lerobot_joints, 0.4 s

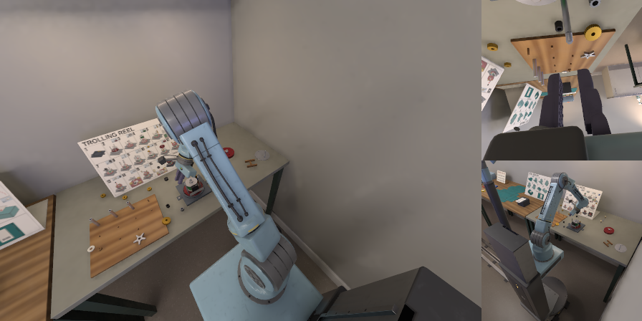R joints -10 38 -19 106 34 73 18, 547 78 942, -7 57 -82, -99 -14 -1, 16. Torso joints 521. Base. Camera 5 135 1512, 57 -44 -70, -61 -79 0
{"j1.pos": -9.6, "j2.pos": 38.5, "j3.pos": -18.7, "j4.pos": 105.6, "j5.pos": 34.0, "j6.pos": 73.0, "j7.pos": 18.2, "grip.pos": 22, "t1.pos": 520.9, "forward.pos": 0.0, "left.pos": 0.0, "turn_left.pos": 0.0}

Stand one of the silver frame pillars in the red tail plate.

{"j1.pos": -23.2, "j2.pos": 42.4, "j3.pos": -20.7, "j4.pos": 92.5, "j5.pos": 22.0, "j6.pos": 71.8, "j7.pos": 30.1, "grip.pos": 29, "t1.pos": 521.0, "forward.pos": 0.0, "left.pos": 0.0, "turn_left.pos": 0.0}
